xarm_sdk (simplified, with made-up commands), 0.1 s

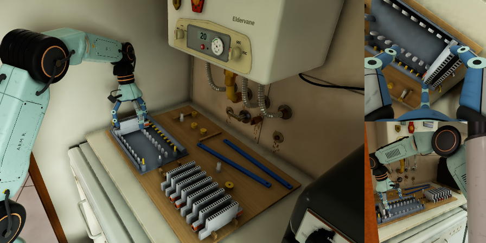R 438 230 80, -1 -24 -97, 3 97 -24, 111, tips 0 -63 147, 55 31 146, -55 31 146. Base. Camera 119 -526 580, 50 69 -53, 82 -58 1
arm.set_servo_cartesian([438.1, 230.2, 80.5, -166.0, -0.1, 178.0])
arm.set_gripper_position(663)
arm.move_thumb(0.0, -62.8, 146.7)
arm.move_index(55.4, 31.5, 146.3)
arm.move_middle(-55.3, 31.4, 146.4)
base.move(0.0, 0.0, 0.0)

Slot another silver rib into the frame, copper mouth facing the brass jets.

arm.set_servo_cartesian([438.1, 230.2, 75.5, -166.1, -0.1, 178.0])
arm.set_gripper_position(575)
arm.move_thumb(0.0, -62.5, 146.0)
arm.move_index(40.4, 29.5, 147.3)
arm.move_middle(-39.4, 28.5, 146.5)
base.move(-0.1, -0.1, 0.0)
